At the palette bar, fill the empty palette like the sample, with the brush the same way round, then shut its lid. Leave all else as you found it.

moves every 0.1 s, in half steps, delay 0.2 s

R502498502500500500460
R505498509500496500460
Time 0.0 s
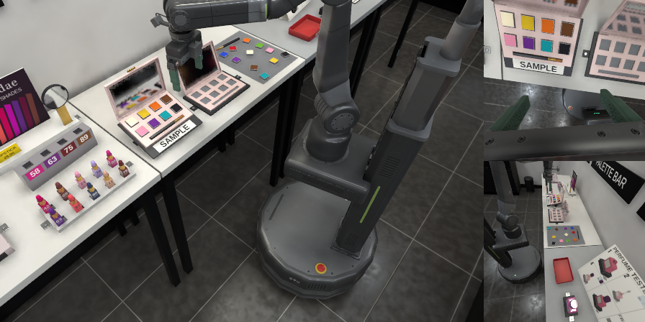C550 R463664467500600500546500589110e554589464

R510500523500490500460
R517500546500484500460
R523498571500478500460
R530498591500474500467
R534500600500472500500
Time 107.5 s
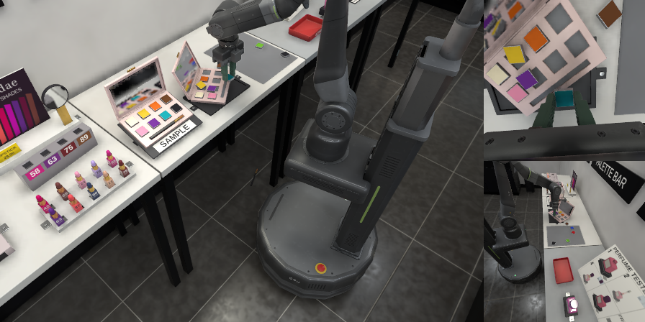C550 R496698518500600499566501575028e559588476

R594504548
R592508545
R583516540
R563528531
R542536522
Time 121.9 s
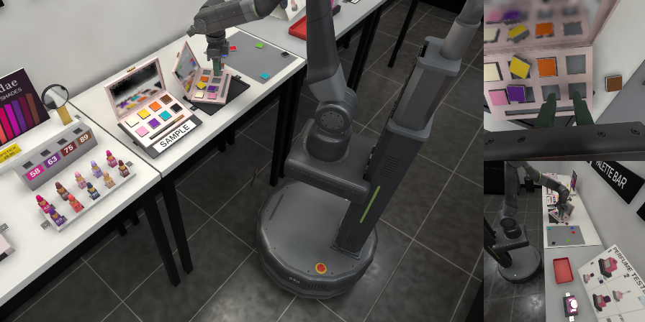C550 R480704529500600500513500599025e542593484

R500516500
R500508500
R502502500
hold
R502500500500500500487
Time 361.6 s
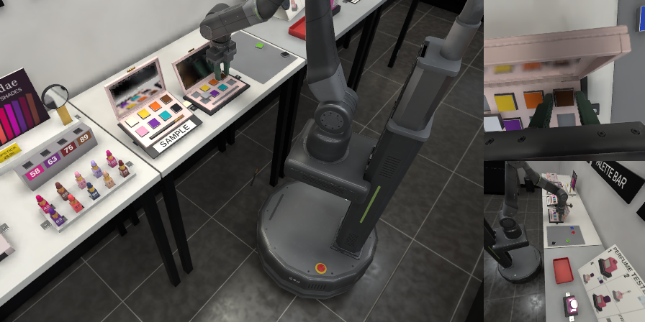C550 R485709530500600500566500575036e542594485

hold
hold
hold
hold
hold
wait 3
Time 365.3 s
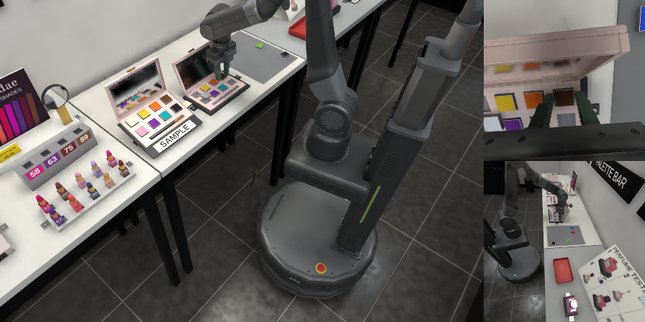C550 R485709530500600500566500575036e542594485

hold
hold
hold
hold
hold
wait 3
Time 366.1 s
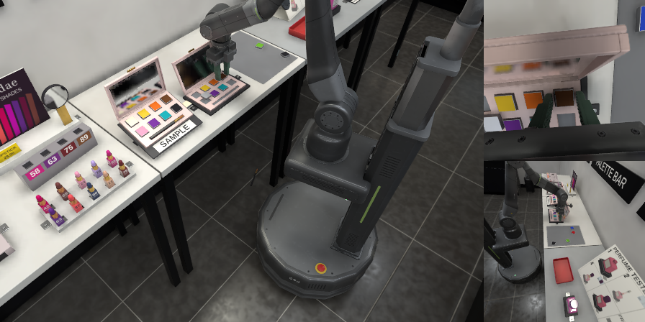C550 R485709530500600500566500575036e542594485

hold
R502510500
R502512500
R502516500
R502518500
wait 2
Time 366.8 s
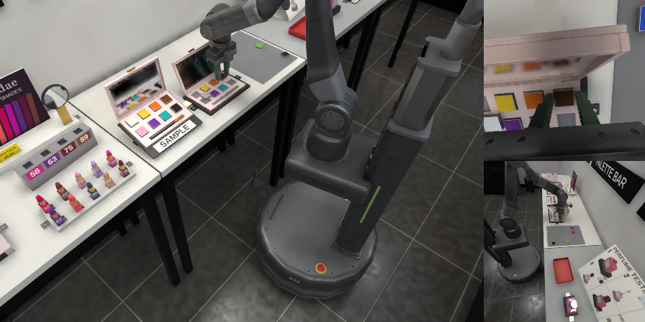C550 R485709530500600500566500575036e542594485

hold
hold
R502518500500500500491
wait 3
R500500500500500500500
hold
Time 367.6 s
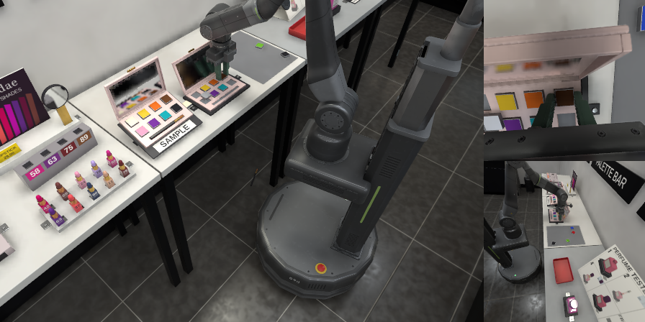C550 R485709530499600498565502576029e543594485

R502500500498500500500
hold
R502500498496500503500
R500500500500500500500
hold
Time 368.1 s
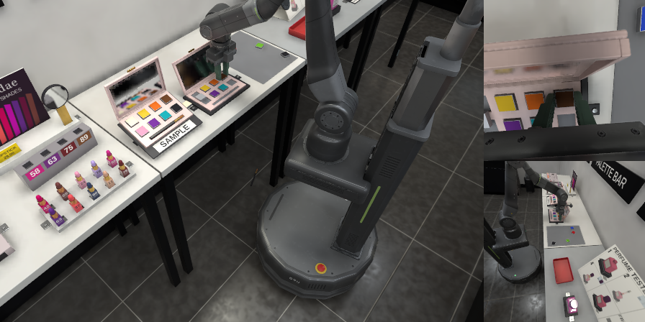C550 R484709530499600499566502576029e543594485

hold
R500502500504500499500
hold
R500500500500500500500
R502500500
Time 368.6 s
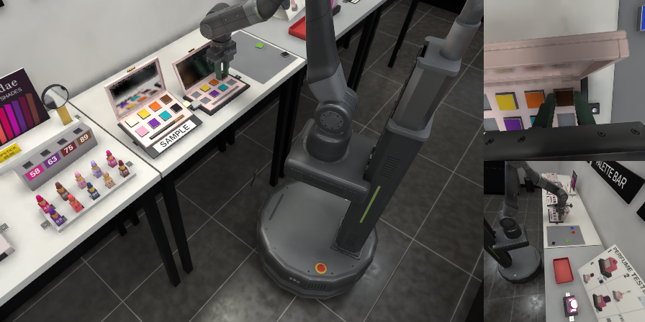C550 R484708530499600499565502576029e543593485

hold
R502500500
hold
hold
hold
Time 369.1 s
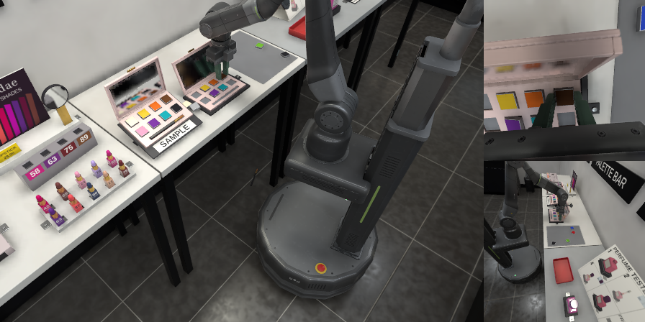C550 R485708529500600498566501575028e543593485

R500498500500500500500
hold
R502500500500500502500
R502498500500500500500
R502498498
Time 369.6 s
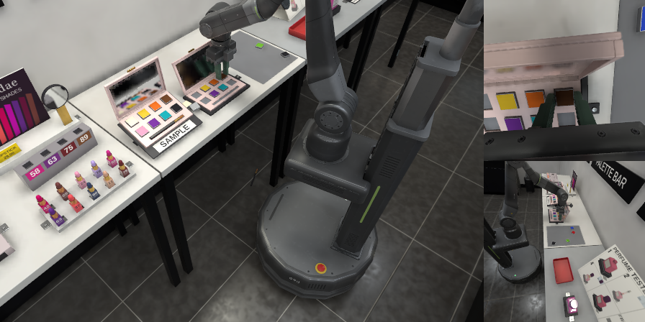C550 R485708530500600499565501576029e543593485

hold
R502498498
R502500500500500500500
hold
R502498500500500500500
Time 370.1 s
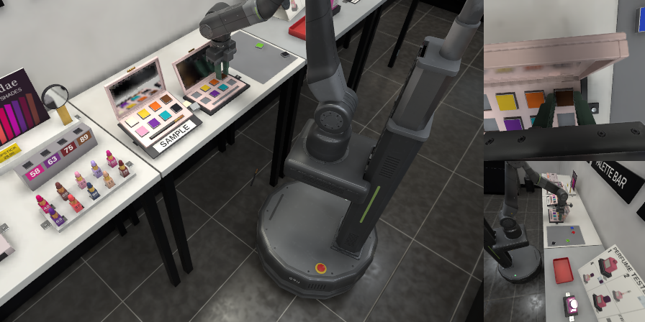C550 R485708530500600499565500576029e543593485

R502500500
hold
hold
R504498497500500500500
R500502498
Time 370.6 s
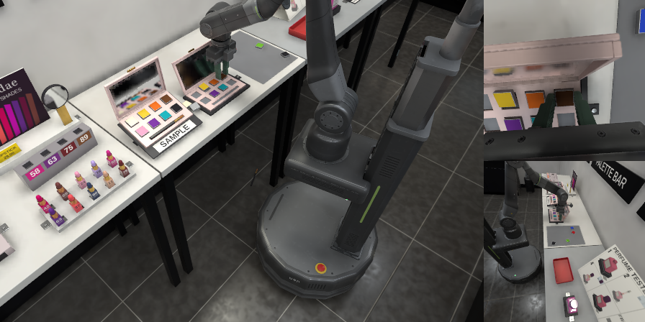C550 R485708530499600499565501576027e543593485

hold
hold
hold
R499500496500500500503
hold
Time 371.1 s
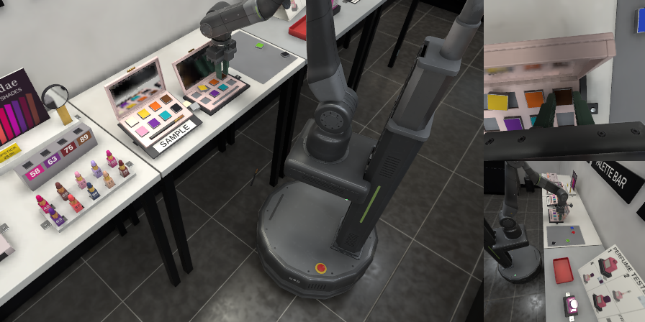C550 R485708530499600499565501576027e543593485

hold
hold
hold
R502500500
hold
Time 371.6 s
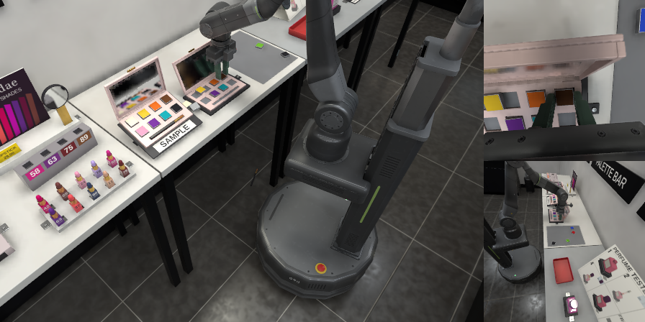C550 R484708530499600499565501576028e543593485

hold
hold
hold
hold
hold
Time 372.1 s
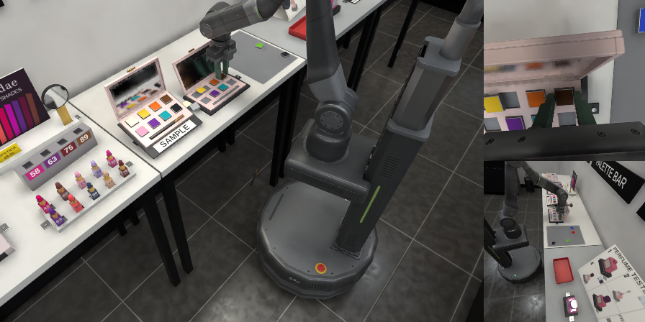C550 R484708530499600499565501576029e543593485

hold
hold
hold
hold
hold
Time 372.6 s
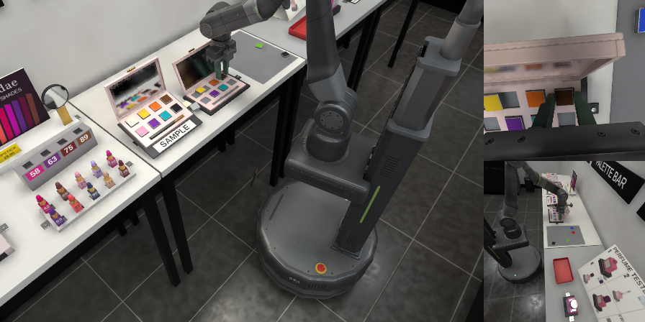C550 R484708530499600499565501576029e543593485

hold
hold
hold
hold
hold
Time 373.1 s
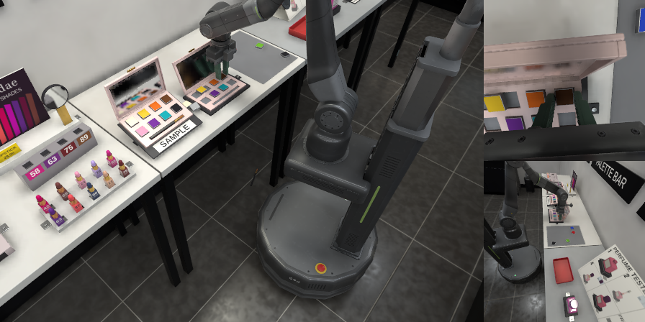C550 R484708530499600500565501576029e543593485

hold
hold
hold
hold
hold
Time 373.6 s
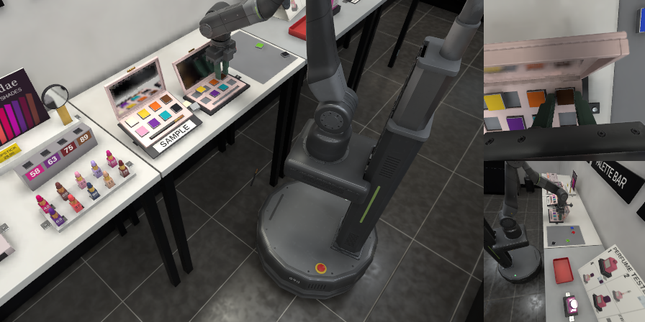C550 R484708530499600499565501576029e543593485

hold
hold
hold
hold
hold
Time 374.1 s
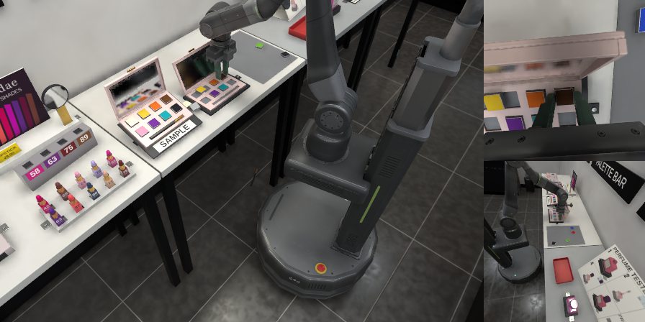C550 R484707530499600499565501576029e543593485

hold
hold
hold
hold
hold
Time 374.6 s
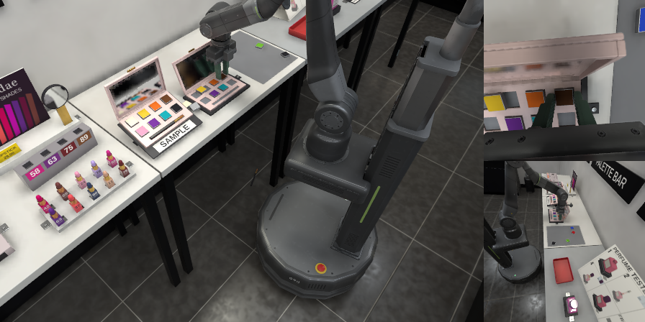C550 R484708530499600499565501576029e543593485

hold
hold
hold
hold
hold
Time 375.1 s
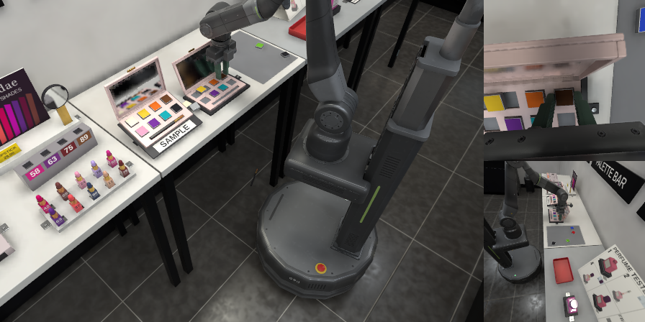C550 R484708530499600499565501576029e543593485

hold
hold
hold
hold
hold
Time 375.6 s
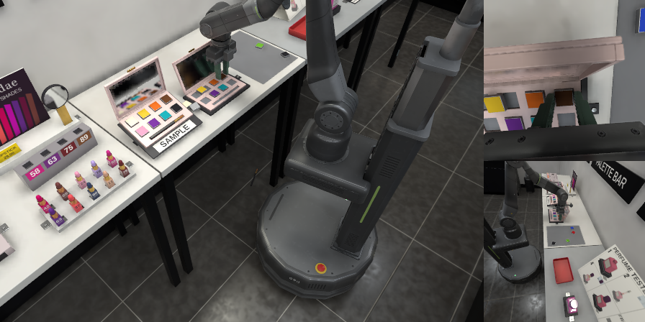C550 R484707530499600499565501576029e543593485

hold
hold
hold
hold
hold
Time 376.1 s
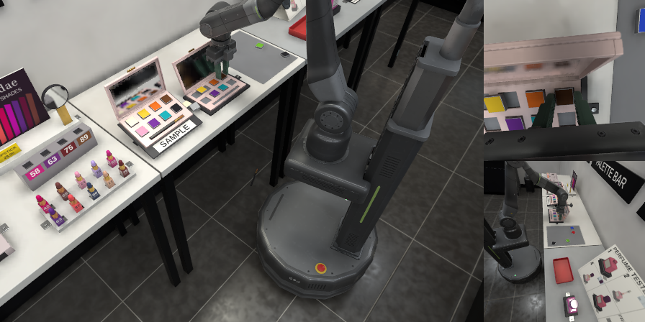C550 R484708530499600499565501576029e543593485

hold
hold
hold
hold
hold
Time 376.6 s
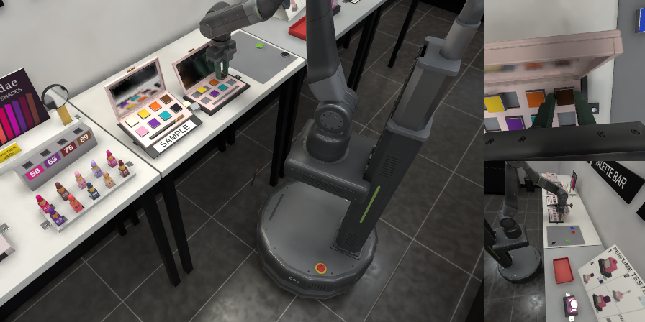C550 R484708530499600499565501576029e543593485

hold
hold
hold
hold
hold
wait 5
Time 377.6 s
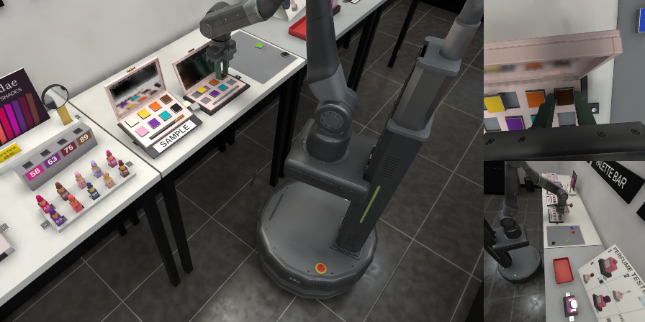C550 R484708530499600499565501576029e543593485

hold
hold
hold
hold
hold
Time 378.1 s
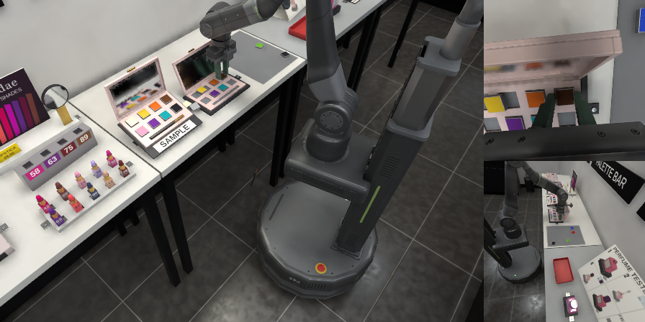C550 R484708530499600499565501576029e543593485

hold
hold
hold
hold
hold
hold
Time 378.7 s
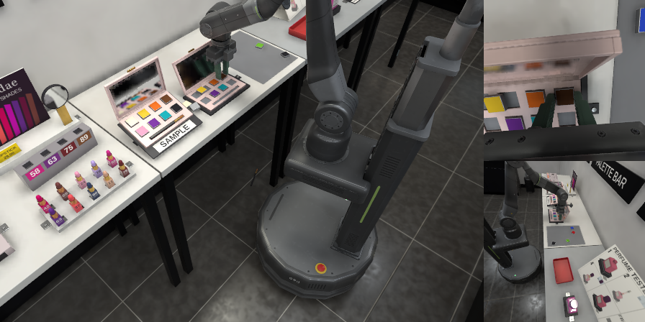C550 R484708530499600499565501576029e543593485

hold
hold
hold
hold
hold
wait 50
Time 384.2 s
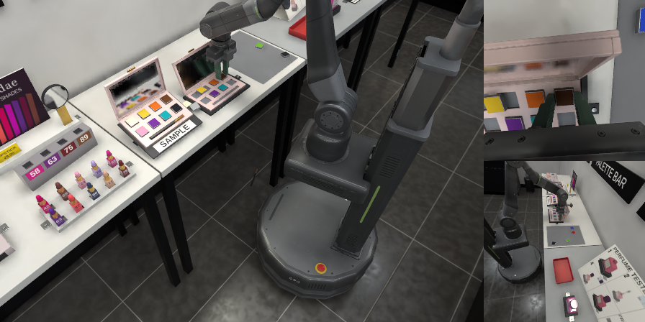C550 R484708530499600499565501576029e543593485

hold
hold
hold
hold
hold
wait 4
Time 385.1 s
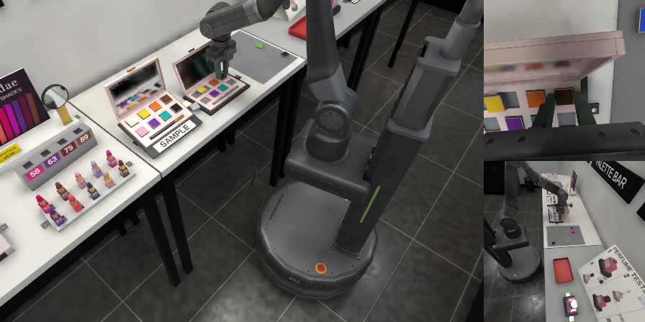C550 R484708530499600499565501576029e543593485

hold
hold
hold
hold
hold
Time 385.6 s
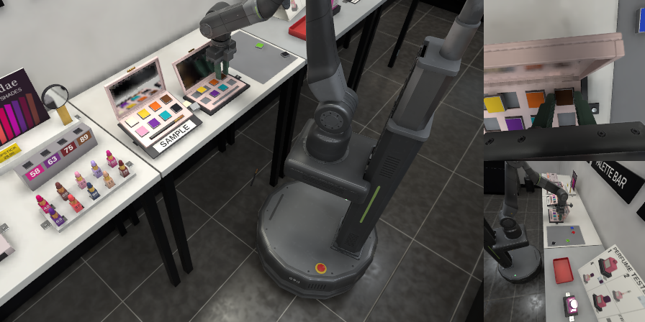C550 R484708530499600499565501576029e543593485

hold
hold
hold
hold
hold
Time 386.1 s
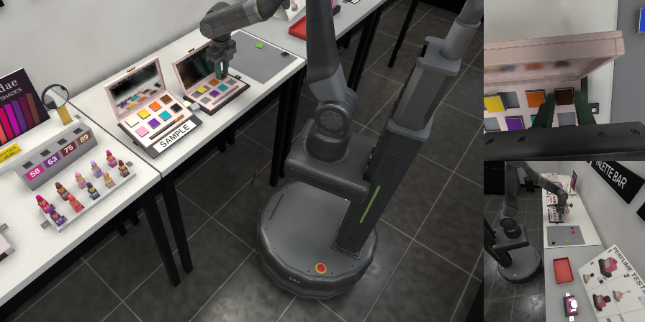C550 R484708530499600499565501576029e543593485

hold
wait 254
R502494500
R502488498502500500500
R507484493
R514482484
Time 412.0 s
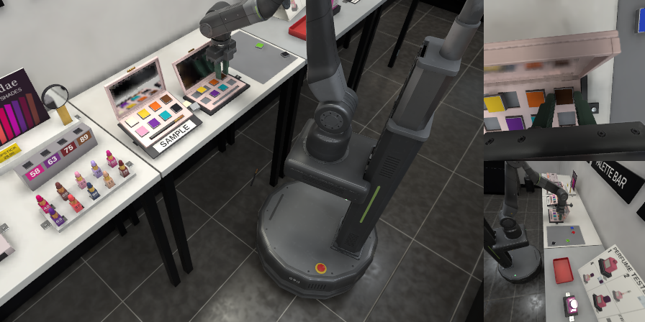C550 R484707530499600500565501576029e544593485

R524486472
R532494459
R539498450
R542500447
R539504452
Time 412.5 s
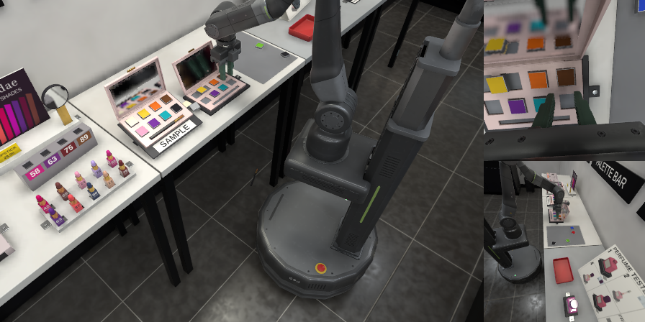C550 R491704521499600500565500576029e552590479

R530510461500502498500
R517514479
R505516491
R493512491
R485506484
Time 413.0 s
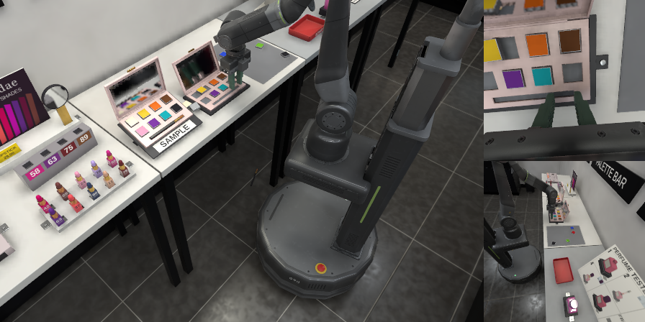C550 R497707513500600500566500575029e557588476

R483502478
R483502478
R483504478
R483506478
R483502478
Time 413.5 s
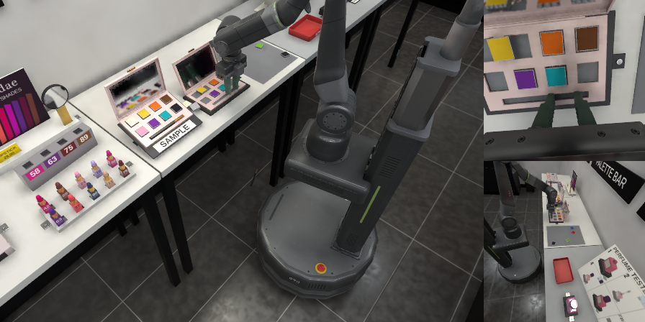C550 R493709508500600500566500575029e554589475

R483498478
R485494484
R490492489
hold
hold
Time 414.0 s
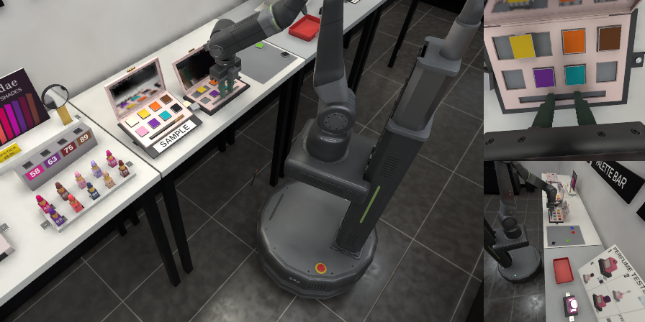C550 R489708504500600500566500575029e552589474

hold
hold
hold
hold
hold
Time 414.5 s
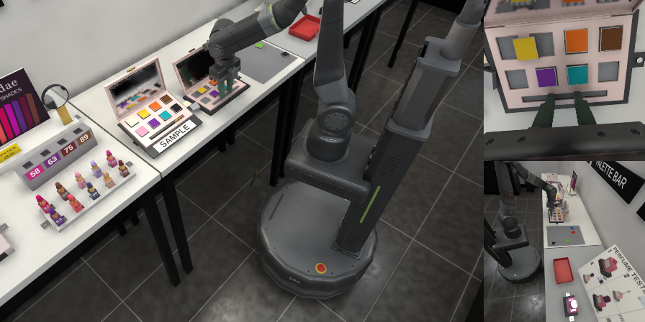C550 R488708503500600500566500575029e552589474

hold
hold
hold
hold
hold
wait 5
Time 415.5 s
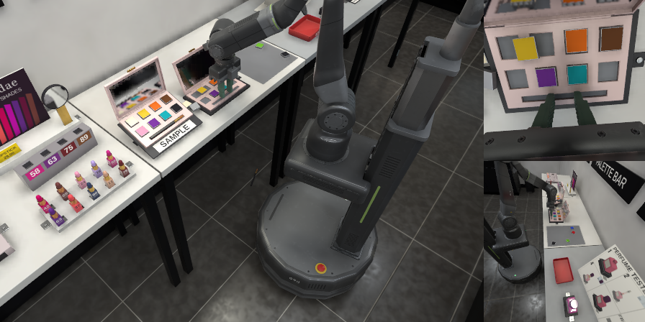C550 R488708503500600500566500575029e552589474

hold
hold
hold
hold
hold
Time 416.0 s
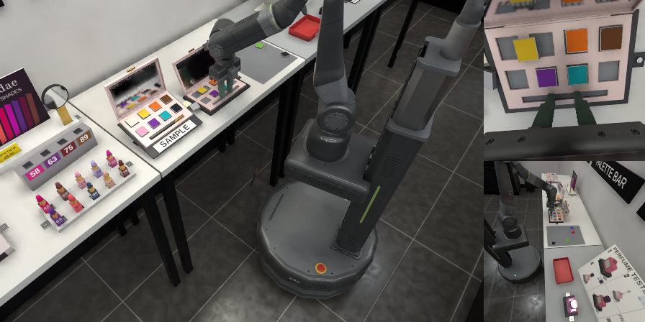C550 R488708503500600500566500575029e552589474

hold
hold
hold
hold
hold
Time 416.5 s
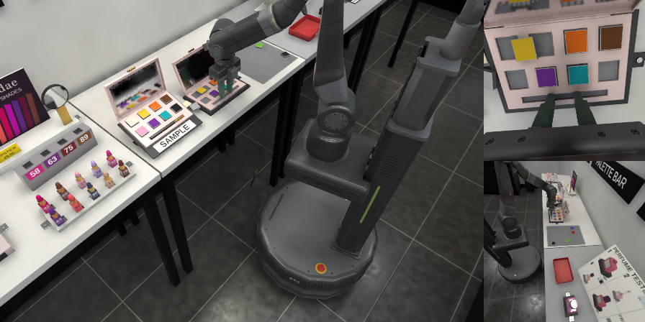C550 R488708503500600500566500575029e552589474

hold
hold
hold
hold
hold
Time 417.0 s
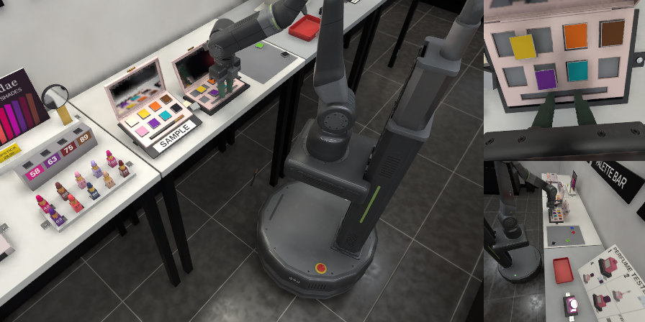C550 R488708503500600500566500575029e552589474

hold
hold
hold
hold
hold
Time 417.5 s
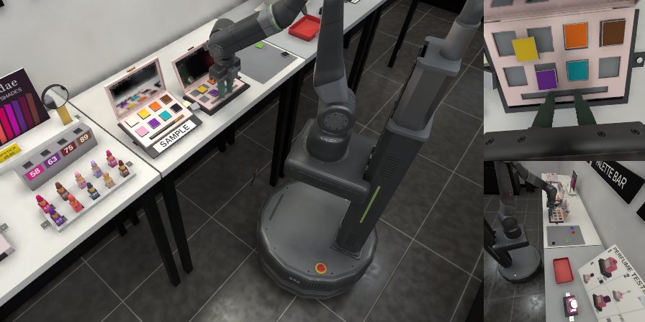C550 R488708503500600500566500575029e552589474

hold
hold
hold
hold
hold
hold
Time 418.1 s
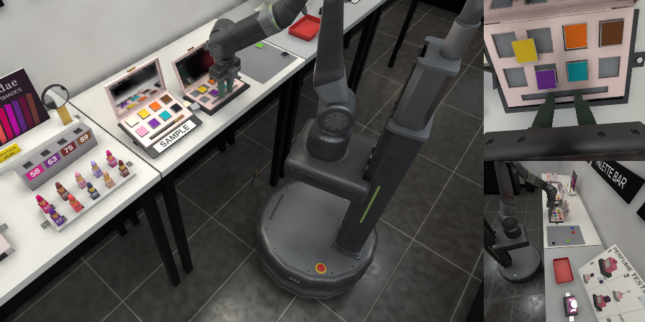C550 R488708503500600500566500575029e552589474

hold
hold
hold
hold
hold
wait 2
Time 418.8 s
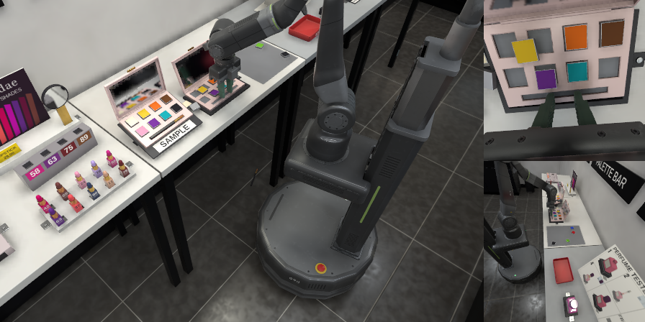C550 R488708503500600500566500575029e552589474

hold
hold
hold
hold
hold
hold
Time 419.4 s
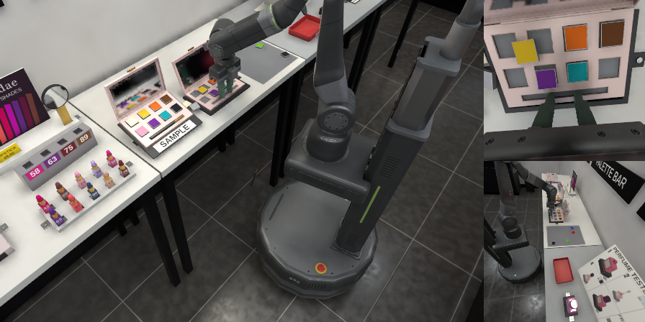C550 R488708503500600500566500575029e552589474

hold
hold
hold
hold
hold
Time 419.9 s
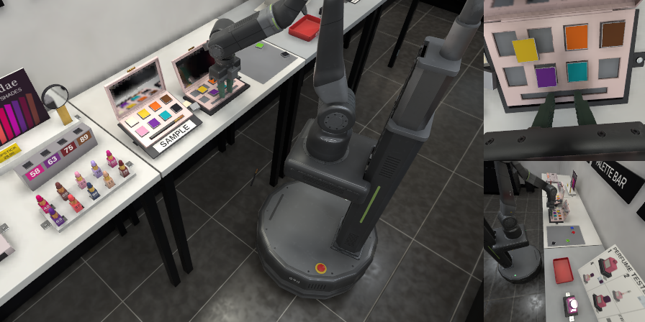C550 R488708503500600500566500575029e552589474

hold
hold
hold
hold
hold
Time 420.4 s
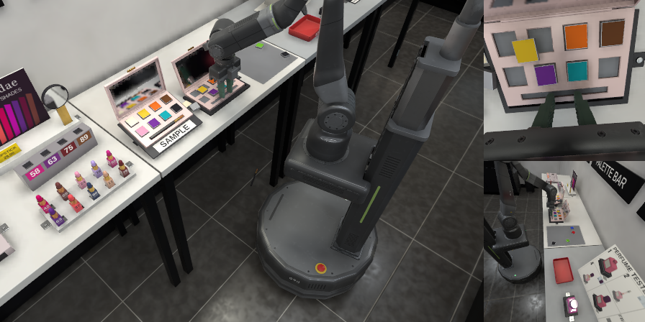C550 R488708503500600500566500575029e552589474

hold
hold
hold
hold
hold
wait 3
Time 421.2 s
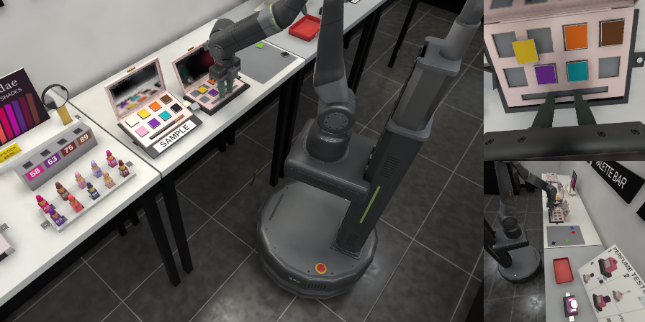C550 R488708503500600500566500575029e552589474

hold
R509498509
R517498518
R519500521
R514500514
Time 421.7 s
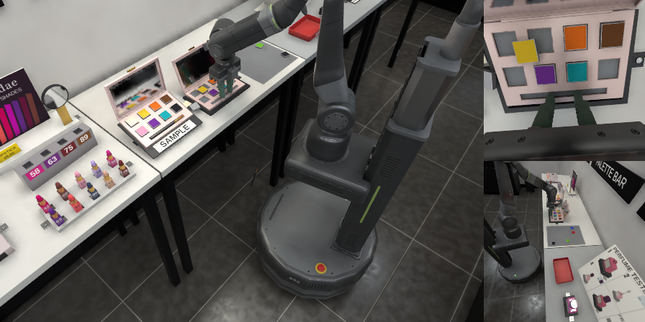C550 R489708505500600500566500575029e553589474

R497500494
R480502475
R471504466
R468504464
R468506464
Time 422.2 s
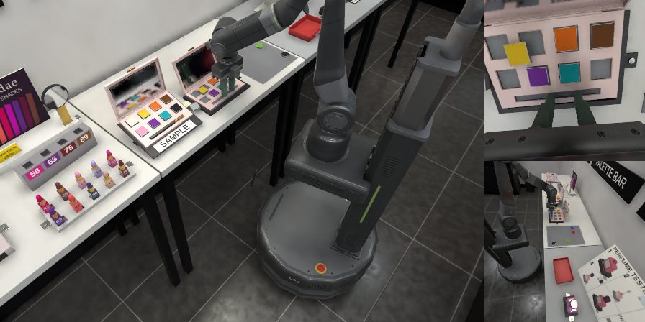C550 R489708504500600500566500575029e552589474

R473506466
R478506473
R483508480
R490506487
hold
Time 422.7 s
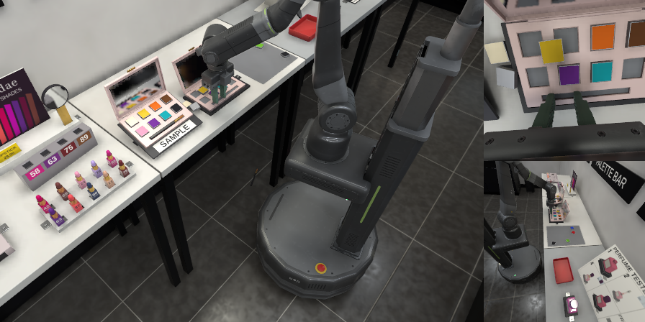C550 R482709496500600501566499575028e548590472

hold
hold
hold
hold
hold
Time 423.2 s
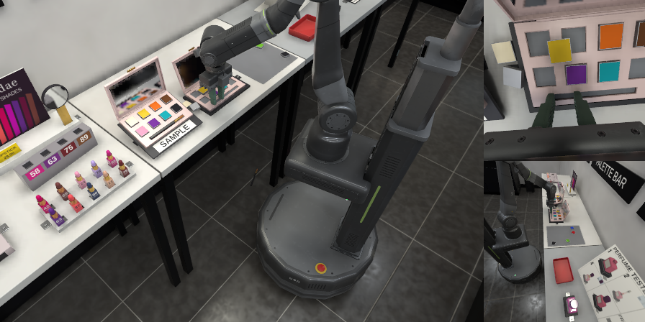C550 R481709495500600500566500575029e548590471

hold
hold
hold
hold
hold
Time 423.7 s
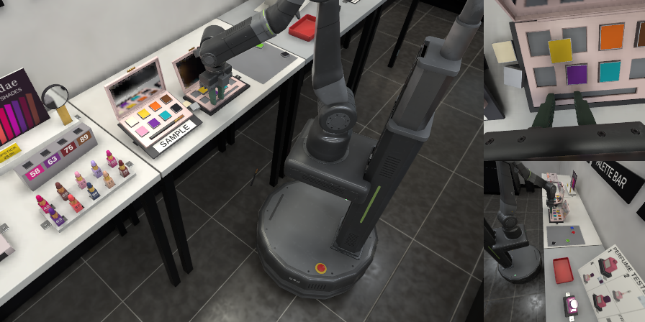C550 R481709495500600500566500575029e548590471

hold
hold
hold
hold
hold
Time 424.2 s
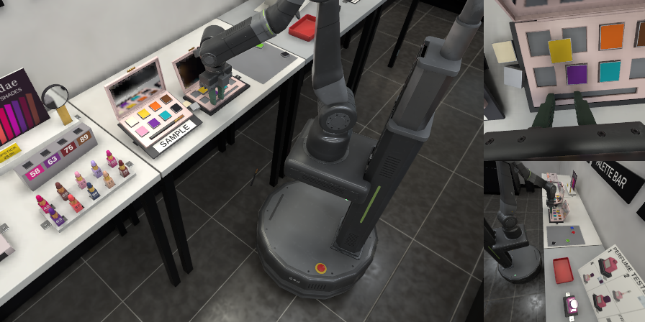C550 R481709495500600500566500575029e548590471

hold
hold
hold
hold
hold
